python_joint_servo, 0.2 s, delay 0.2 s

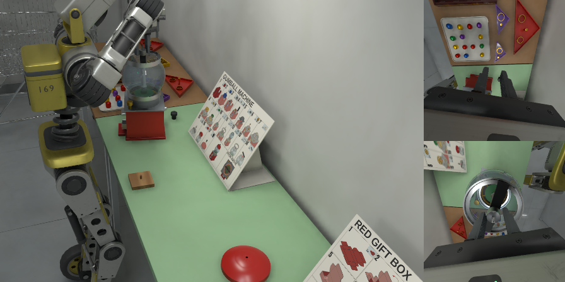R joints 134 -20 -104 74 -41 78 155, 302 178 357, 1 0 -100, -95 -30 -1, 36. L joints 128 72 -119 89 -79 98 -90, 420 446 317, 0 0 -100, 97 -26 0, 26. Torso joints 471. Base. Camera -103 -1436 1024, 34 77 -54, 93 -38 5
right.servo_j([2.336, -0.343, -1.823, 1.292, -0.720, 1.354, 2.705])
right.gripper.move(0.036)
left.servo_j([2.235, 1.262, -2.077, 1.561, -1.384, 1.707, -1.568])
left.gripper.move(0.026)
torso.move(0.471)
base.move(0.000, 0.000, 0.000)

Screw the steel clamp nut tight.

right.servo_j([2.250, -0.324, -1.743, 1.290, -0.832, 1.412, 2.222])
